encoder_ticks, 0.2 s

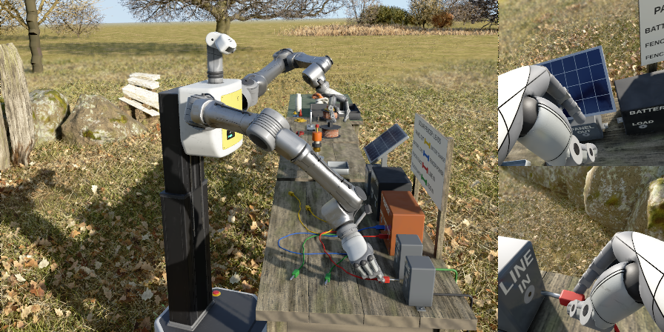R joints 82 52 -122 66 -132 42 -19, 777 -459 73, 56 13 -82, 22 -98 0, 2, tips 16 37 133, 17 63 135, 7 48 68, -11 47 60. L joints 79 101 -65 130 -106 72 -89, 499 338 372, 13 -21 -97, -85 -53 0, 17, tips 15 -27 134, 16 -74 135, 7 -47 80, -11 -44 71. Torso joints 787. Base. Camera 873 -1774 812, -34 89 -29, 94 35 -2
2983,2634,661,2794,546,2523,1835,2,16,37,133,17,63,135,7,48,68,-11,47,60,2949,3198,1304,3528,837,2862,1040,17,15,-27,134,16,-74,135,7,-47,80,-11,-44,71,787,0,0,2048

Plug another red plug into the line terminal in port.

2969,2614,667,2760,553,2515,1830,0,20,71,117,24,29,117,7,48,68,-11,46,60,2949,3199,1304,3529,837,2862,1040,17,15,-28,135,16,-74,134,7,-47,80,-11,-44,71,788,0,0,2048
